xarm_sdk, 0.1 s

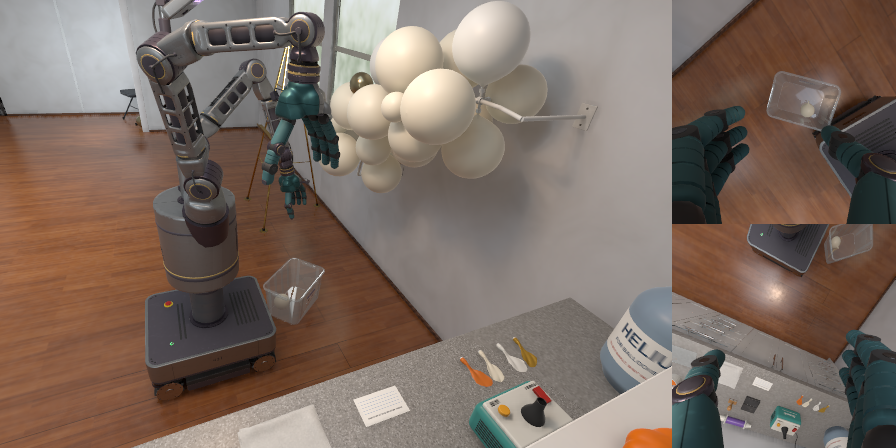R 264 -632 1381, -1 0 -100, 90 43 -1, 202, tips 0 -119 232, 37 116 235, 0 116 235, -37 116 235. L 576 263 729, 21 -3 -98, -56 -82 -9, 129, tips 0 80 232, 37 -77 235, 0 -77 234, -37 -77 235. Camera -78 -1559 1774, 40 77 -51, 91 -41 9
right.set_servo_cartesian([263.7, -631.9, 1381.0, -179.6, -0.2, 115.7])
right.set_gripper_position(850)
right.move_thumb(0.0, -119.1, 232.0)
right.move_index(36.8, 116.4, 234.7)
right.move_middle(0.0, 116.4, 234.7)
right.move_ring(-36.8, 116.5, 234.7)
left.set_servo_cartesian([575.7, 263.3, 728.9, -174.6, -11.1, -35.6])
left.set_gripper_position(544)
left.move_thumb(0.0, 80.1, 231.9)
left.move_index(36.8, -77.4, 234.7)
left.move_middle(0.0, -77.4, 234.3)
left.move_ring(-36.8, -77.4, 234.6)

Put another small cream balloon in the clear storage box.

right.set_servo_cartesian([263.6, -632.1, 1380.9, -179.7, -0.2, 115.7])
right.move_thumb(0.0, -119.0, 232.1)
right.move_index(36.8, 116.3, 234.7)
right.move_middle(0.0, 116.3, 234.7)
right.move_ring(-36.8, 116.3, 234.7)
left.set_servo_cartesian([582.6, 278.4, 782.9, -173.5, -14.2, -33.6])
left.set_gripper_position(545)
left.move_thumb(0.0, 80.0, 231.8)
left.move_index(36.9, -77.2, 234.7)
left.move_middle(0.0, -77.2, 234.3)
left.move_ring(-36.9, -77.3, 234.6)
